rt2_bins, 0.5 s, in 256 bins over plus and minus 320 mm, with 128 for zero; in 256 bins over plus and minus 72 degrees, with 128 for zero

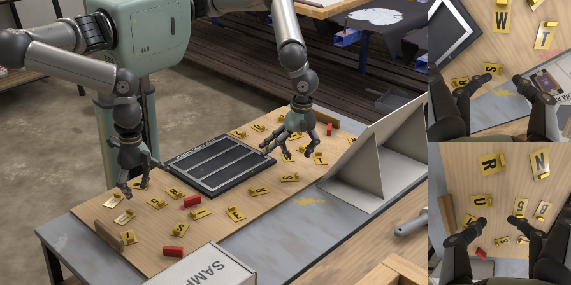R 461 -347 99, -1 1 -100, -21 98 2, 37, tips 0 -33 145, 23 103 129, 0 22 147, -23 103 129. L 644 106 93, -3 -4 -100, 64 77 -5, 37, tips 0 33 145, 23 -103 129, 0 -22 147, -23 -103 129. Base. Camera 1558 -1018 987, -65 57 -51, 67 74 -3

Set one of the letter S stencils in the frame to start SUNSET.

0 125 118 113 128 128 129 207 128 130 127 128 128 128 128 126 127 128 128 128 134 124 117 128 128 128 205 128 126 128 128 128 128 128 130 127 128 128 128 128 128 128
